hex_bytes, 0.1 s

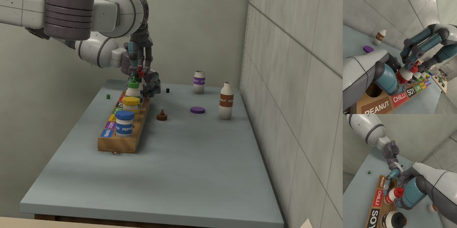R -91 402 1834, 0 100 -1, 35 1 94, 43, tips 21 26 153, 34 89 154, 9 90 155. L -90 475 1842, -29 31 -91, -95 0 30, 41, tips 22 -27 153, 34 -88 154, 9 -89 154. Base. Camera 554, 2 29 96, 100 -7 0

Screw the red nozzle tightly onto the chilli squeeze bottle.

80880B8097F680867BA3B800800800800800800800800800800800800800800800C71800800800800800800800800800800800800
